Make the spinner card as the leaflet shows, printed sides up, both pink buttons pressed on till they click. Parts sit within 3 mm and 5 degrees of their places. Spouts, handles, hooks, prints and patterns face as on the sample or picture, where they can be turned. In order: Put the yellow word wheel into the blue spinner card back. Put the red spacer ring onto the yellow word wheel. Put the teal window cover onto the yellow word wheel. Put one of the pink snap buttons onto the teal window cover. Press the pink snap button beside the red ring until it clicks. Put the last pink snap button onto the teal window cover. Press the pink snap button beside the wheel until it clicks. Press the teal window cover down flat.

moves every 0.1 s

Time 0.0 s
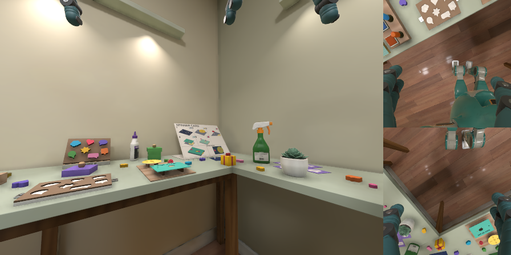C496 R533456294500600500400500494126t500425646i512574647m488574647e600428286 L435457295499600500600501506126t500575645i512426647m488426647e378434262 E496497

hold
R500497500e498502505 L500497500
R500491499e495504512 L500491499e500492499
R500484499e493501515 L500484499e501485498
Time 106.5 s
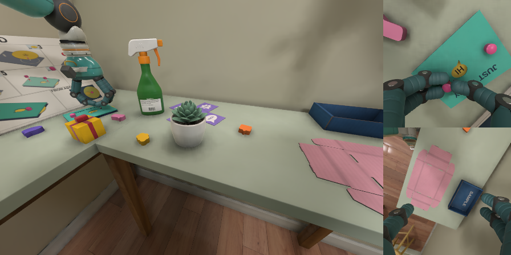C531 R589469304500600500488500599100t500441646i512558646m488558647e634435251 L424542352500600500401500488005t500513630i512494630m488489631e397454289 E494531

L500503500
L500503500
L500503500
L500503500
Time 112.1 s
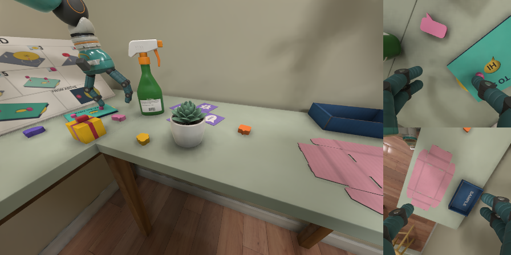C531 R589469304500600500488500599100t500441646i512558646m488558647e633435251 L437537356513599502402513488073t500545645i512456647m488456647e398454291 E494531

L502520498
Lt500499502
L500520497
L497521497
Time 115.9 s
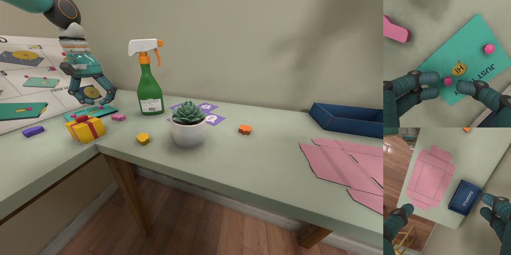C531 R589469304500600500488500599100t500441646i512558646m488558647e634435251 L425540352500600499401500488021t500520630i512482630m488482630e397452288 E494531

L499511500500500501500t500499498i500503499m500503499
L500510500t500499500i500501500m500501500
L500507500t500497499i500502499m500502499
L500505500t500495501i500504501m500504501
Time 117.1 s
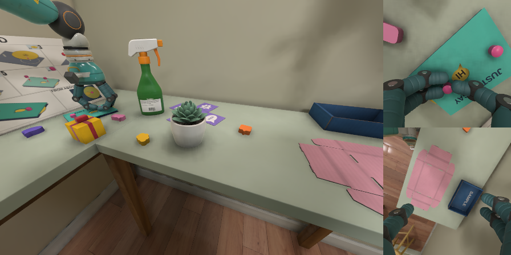C531 R589469304500600500488500599100t500441646i512558646m488558647e634435251 L425545352500600499401500488005t500514629i512494630m488489631e397455289 E494531

Lt500494497i500502497m500506497
Li500502498
L500498500
L500495500t500496498m500507497
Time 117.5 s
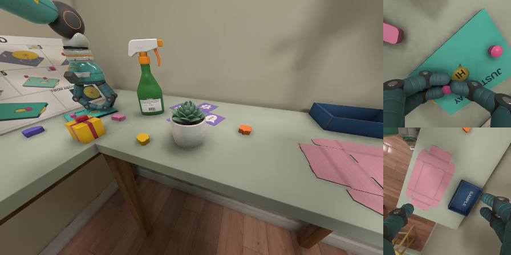C531 R589469304500600500488500599100t500441646i512558646m488558647e634435251 L425544352500600499401500488003t500512629i512495628m488489631e397455289 E494531

hold
hold
hold
L500498500t500497499i500500501m500506498
L500495500t500498500i500499501m500505498
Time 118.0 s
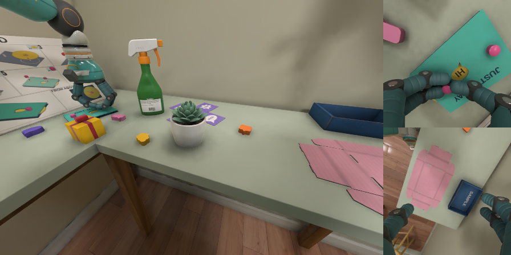C531 R589469304500600500488500599100t500441646i512558646m488558647e634435251 L425543352500600499401500488003t500512629i512495628m488489631e397454289 E494531

L500494500
L500496500t500498499
Lt500498499
Li500499501m500504498
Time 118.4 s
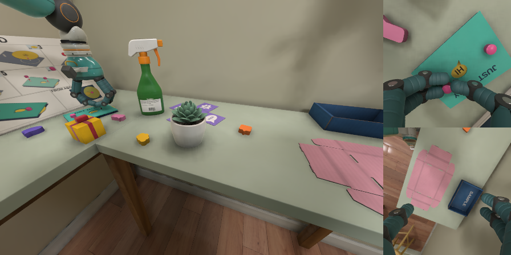C531 R589469304500600500488500599100t500441646i512558646m488558647e634435251 L425541352500600499401500488004t500513630i512494630m488489632e397453289 E494531

hold
Lt500499499
hold
L501501500
hold
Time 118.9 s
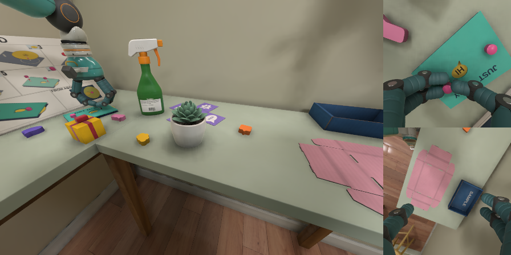C531 R589469304500600500488500599100t500441646i512558646m488558647e634435251 L425542352500600499401500488005t500514630i512494630m488489632e397453289 E494531

L500502500
L500503500
L500504500
L500504500
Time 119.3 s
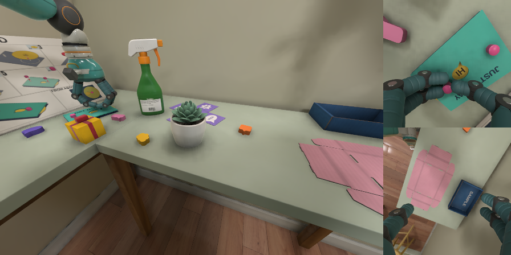C531 R589469304500600500488500599100t500441646i512558646m488558647e634435251 L425543352500600499401500488005t500514630i512494630m488489632e397454289 E494531

L500504500
L500503500
hold
hold
hold
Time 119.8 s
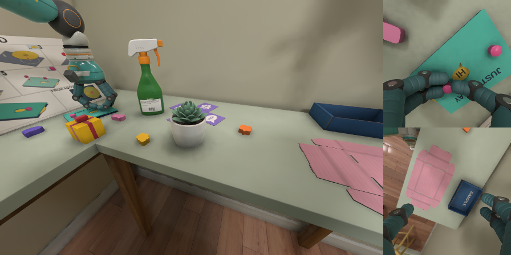C531 R589469304500600500488500599100t500441646i512558646m488558647e634435251 L425544352500600499401500488005t500514630i512494630m488489632e397455289 E494531

Lt500495498i500502499m500507496
L500501501t500494497i500503498
Lt500498499i500501499m500502499
Lt500502500i500498501m500499500
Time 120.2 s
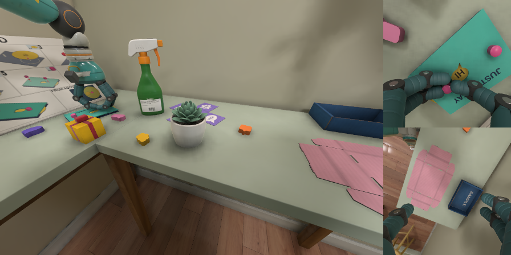C531 R589469304500600500488500599100t500441646i512558646m488558647e634435251 L425544352500600499401500488004t500513629i512496629m488489632e398455289 E494531

Lt500503500i500496501m500498500
Lt500504500i500495501m500497500
Lt500505500i500494500m500496500
Lt500503500i500493501m500496500
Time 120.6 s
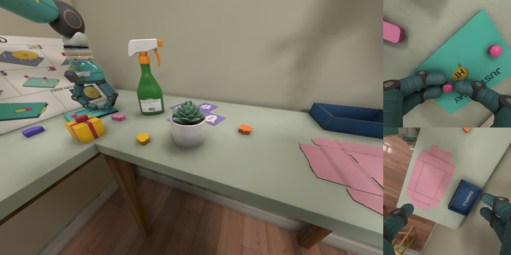C531 R589469304500600500488500599100t500441646i512558646m488558647e634435251 L425544352500600499401500488014t500518630i512490630m488485632e398455289 E494531

Lt500499500i500494501
Lt500498500m500499499
hold
Lt500503500i500496500m500497499
L500497500t500511500i500488500m500489500
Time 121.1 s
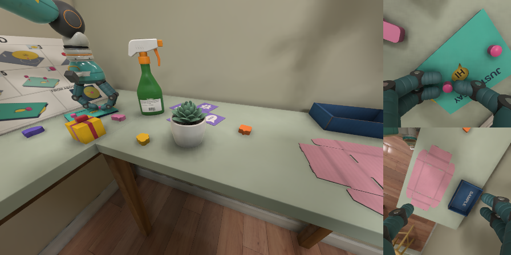C531 R589469304500600500488500599100t500441646i512558646m488558647e634435251 L425544352500600499401500488017t500517629i512484631m488483631e398455289 E494531

L500494500t500518503i500480505m500481505
L501491500500500499500t500518510i500475516m500476516
L502489500t500518515
L504489500500500499500
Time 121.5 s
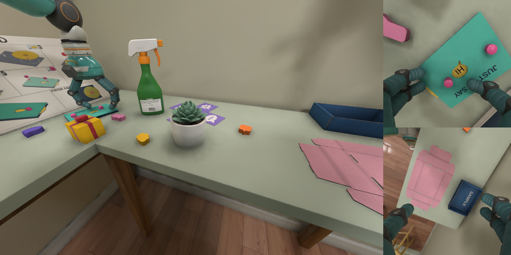C531 R589469304500600500488500599100t500441646i512558646m488558647e634435251 L425541352501600499401500488064t500539640i512458644m488458644e397453289 E494531

L506489501500500498500
L507490502501500498500
L509492503501500497500
L511494503500500497500
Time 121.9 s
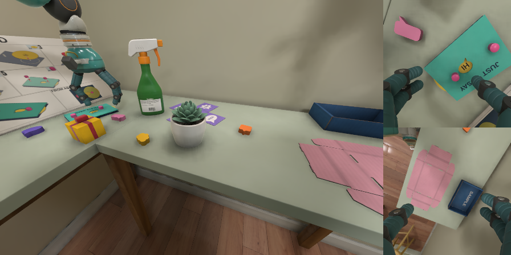C531 R589469304500600500488500599100t500441646i512558646m488558647e634435251 L429536353504600500401504488072t500545646i512456647m488456647e397451288 E494531

L511496503500500497500
L512498503500500496500
L511500503500500496500
L509500502501500497500
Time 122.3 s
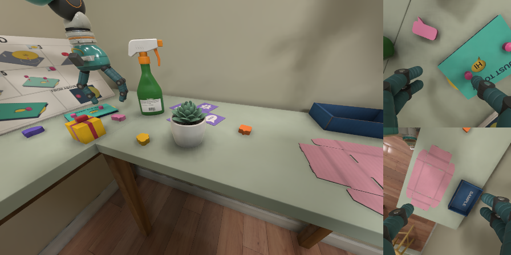C531 R589469304500600500488500599100t500441646i512558646m488558647e634435251 L434535354509600500401509488072t500545645i512456647m488456647e398452290 E494531

L508500502501500498500
L505501502500500498500
L503501501
L501501500
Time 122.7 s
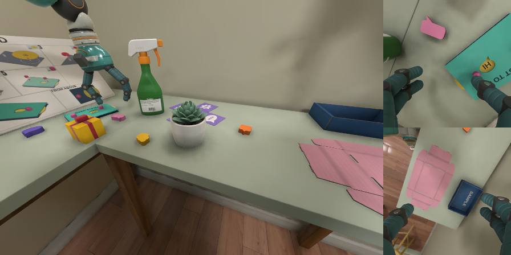C531 R589469304500600500488500599100t500441646i512558646m488558647e634435251 L436535355512599500401512488072t500545645i512456647m488456647e399453290 E494531

hold
L500500500
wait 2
L500502501
L500503501
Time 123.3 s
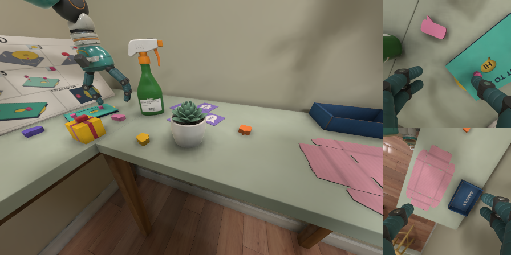C531 R589469304500600500488500599100t500441646i512558646m488558647e634435251 L437536355512599500401512488072t500545645i512456647m488456647e399453290 E494531

L500505500500500499500
L501506500
L501506500501500498500
L501510499501500497500
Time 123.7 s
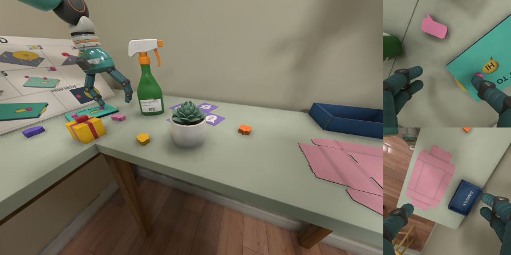C531 R587470304500600500488500599100t500441646i512558646m488558647e632436251 L435537355514599502402514488072t500545645i512456647m488456647e397455290 E494531

L500513499500500497500
L501516499499500497500
L501518498499501496500t500501501
L501519498500501495500
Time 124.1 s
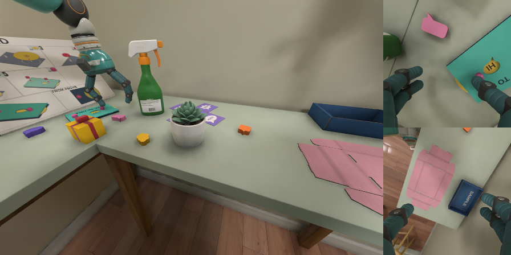C531 R587470304500600500488500599100t500441646i512558646m488558647e632436251 L435538356514599502402515488071t500545644i512456647m488456647e397455290 E494531

L501520498t500501502
hold
L501521497t500501503
hold
